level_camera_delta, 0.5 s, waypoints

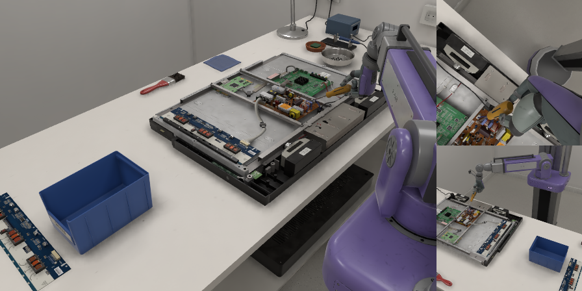R 404 625 1137, -57 59 57, 41 81 -42, 3, tips 16 29 122, 16 61 122, 7 33 70, -8 29 64, -18 31 57. Camera 1596, -1 59 80, 100 2 0

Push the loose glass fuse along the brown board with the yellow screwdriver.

R500500500499500500497t503532485i506467485m500500501r500500500l501500500
